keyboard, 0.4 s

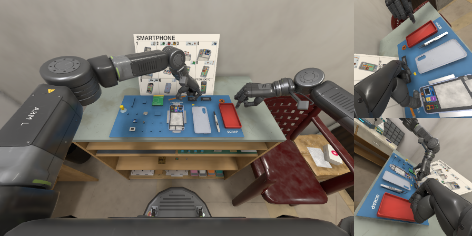R 271 404 376, -33 94 9, -91 -34 25, 0, tips 21 45 80, 17 48 124, 6 44 75, -10 40 66, -23 39 60. L 48 434 447, -20 98 -3, -95 -20 -23, 30, tips 16 -15 110, 16 -77 108, 7 -44 74, -10 -40 66, -21 -39 60. Base. Head 0 50. Camera 495, 0 79 61, 100 0 0

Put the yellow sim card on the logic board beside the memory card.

L> d16 w9 i3 e3 l4 x20 thumb 2 -13 -1 index 1 10 -1
